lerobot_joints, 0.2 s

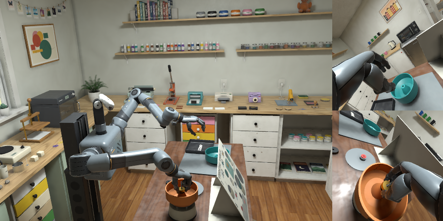R joints 122 100 -116 117 114 -47 -7, 552 -291 140, 1 0 -100, 78 62 1, 22, tips 17 26 123, 25 65 125, 6 63 124, -13 42 57. L joints -38 140 50 121 54 -56 99, 616 187 249, 45 8 -89, -87 -18 -46, 44, tips 17 -17 123, 26 -77 124, 6 -77 125, -15 -78 121. Torso joints 543. Base. Camera 688 -1488 943, -15 94 -31, 99 15 -5
{"right_j1.pos": 121.8, "right_j2.pos": 100.3, "right_j3.pos": -116.2, "right_j4.pos": 117.3, "right_j5.pos": 114.3, "right_j6.pos": -46.5, "right_j7.pos": -7.2, "right_grip.pos": 23, "right_thumb_x.pos": 16.5, "right_thumb_y.pos": 25.6, "right_thumb_z.pos": 123.5, "right_index_x.pos": 25.2, "right_index_y.pos": 65.4, "right_index_z.pos": 124.8, "right_middle_x.pos": 5.6, "right_middle_y.pos": 63.0, "right_middle_z.pos": 124.3, "right_ring_x.pos": -13.5, "right_ring_y.pos": 42.1, "right_ring_z.pos": 57.0, "left_j1.pos": -38.2, "left_j2.pos": 139.9, "left_j3.pos": 49.7, "left_j4.pos": 121.1, "left_j5.pos": 53.8, "left_j6.pos": -55.8, "left_j7.pos": 99.0, "left_grip.pos": 46, "left_thumb_x.pos": 16.7, "left_thumb_y.pos": -16.7, "left_thumb_z.pos": 123.3, "left_index_x.pos": 26.3, "left_index_y.pos": -77.0, "left_index_z.pos": 124.4, "left_middle_x.pos": 5.6, "left_middle_y.pos": -77.3, "left_middle_z.pos": 124.5, "left_ring_x.pos": -15.3, "left_ring_y.pos": -77.6, "left_ring_z.pos": 121.1, "t1.pos": 543.1, "forward.pos": 0.0, "left.pos": 0.0, "turn_left.pos": 0.0}

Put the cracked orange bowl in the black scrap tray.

{"right_j1.pos": 111.2, "right_j2.pos": 94.5, "right_j3.pos": -104.3, "right_j4.pos": 104.4, "right_j5.pos": 135.7, "right_j6.pos": -57.7, "right_j7.pos": -43.0, "right_grip.pos": 8, "right_thumb_x.pos": 18.2, "right_thumb_y.pos": 42.1, "right_thumb_z.pos": 119.3, "right_index_x.pos": 24.2, "right_index_y.pos": 56.5, "right_index_z.pos": 122.5, "right_middle_x.pos": 5.6, "right_middle_y.pos": 56.9, "right_middle_z.pos": 122.1, "right_ring_x.pos": -13.2, "right_ring_y.pos": 41.3, "right_ring_z.pos": 57.5, "left_j1.pos": -38.2, "left_j2.pos": 139.9, "left_j3.pos": 49.7, "left_j4.pos": 121.0, "left_j5.pos": 53.9, "left_j6.pos": -55.7, "left_j7.pos": 98.9, "left_grip.pos": 46, "left_thumb_x.pos": 16.6, "left_thumb_y.pos": -17.0, "left_thumb_z.pos": 123.5, "left_index_x.pos": 26.1, "left_index_y.pos": -77.3, "left_index_z.pos": 124.5, "left_middle_x.pos": 5.6, "left_middle_y.pos": -77.8, "left_middle_z.pos": 124.2, "left_ring_x.pos": -15.6, "left_ring_y.pos": -77.6, "left_ring_z.pos": 121.1, "t1.pos": 542.7, "forward.pos": 0.0, "left.pos": 0.1, "turn_left.pos": 0.0}
